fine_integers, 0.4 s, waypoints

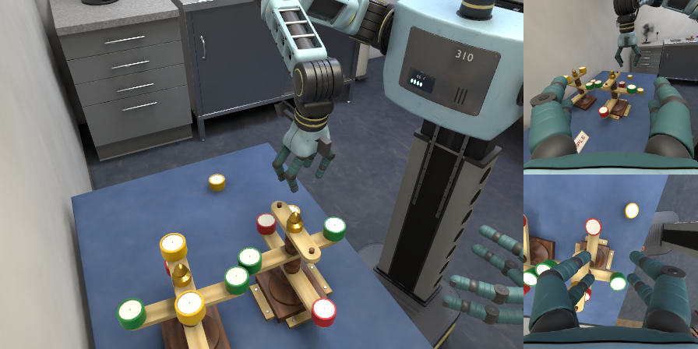R 469 -73 264, -2 -11 -99, -100 8 1, 50, tips 19 -34 131, 19 33 131, -19 33 131, -19 -33 131. L 497 278 331, 16 -99 -7, -98 -15 -13, 112, tips 19 66 131, 19 -66 131, -19 -66 131, -19 66 131. Base. Camera 955 352 808, -51 -57 -65, -74 67 -1
46913,-7299,26433,20648,-22410,1058,5041,1907,-3359,13081,1857,3303,13106,-1857,3251,13106,-1857,-3261,13106,49746,27847,33112,13183,-12872,13798,11170,1857,6611,13104,1857,-6616,13100,-1857,-6616,13100,-1857,6614,13101,0,0,0

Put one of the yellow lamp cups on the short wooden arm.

44776,-9614,23816,25374,-16721,2014,5051,1907,-3337,13079,1857,3330,13106,-1857,3225,13122,-1857,-3253,13114,49748,27834,33120,13191,-12891,13797,11170,1857,6612,13103,1857,-6616,13100,-1857,-6616,13100,-1857,6616,13100,3,1,1
